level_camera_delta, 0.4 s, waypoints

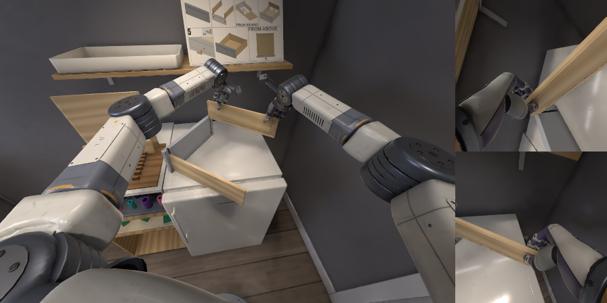R 174 363 606, -33 93 17, 49 1 87, 7, tips 16 34 124, 22 55 125, 4 55 126, -12 55 122, -27 54 109. L -37 366 724, -28 95 14, -49 -2 -87, 7, tips 15 -35 124, 20 -56 125, 3 -57 126, -12 -57 121, -29 -52 109. Base. Head 22 43. Camera 575, 0 68 73, 100 0 0

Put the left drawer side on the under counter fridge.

R497511501500501501493t504528488i498486494m500495498r501493497l501498499 L498509501501499500493t506475490i500514494m501507497r501504498l501500500 B500500500
